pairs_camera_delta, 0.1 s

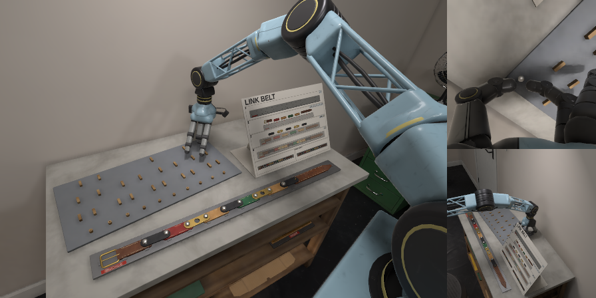R -89 -43 1076, -7 83 55, -22 53 -82, 17, tips 0 -21 158, 30 125 157, 0 18 160, -30 125 157. Camera 633, 6 -80 -59

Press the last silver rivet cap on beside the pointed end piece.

position x=-1 y=+5 z=+2 grip=-1 thumb thumb_x=+0 thumb_y=+0 thumb_z=-1 index index_x=+0 index_y=+1 index_z=+0 middle middle_x=+0 middle_y=+0 middle_z=+0 ring ring_x=+0 ring_y=+0 ring_z=+0
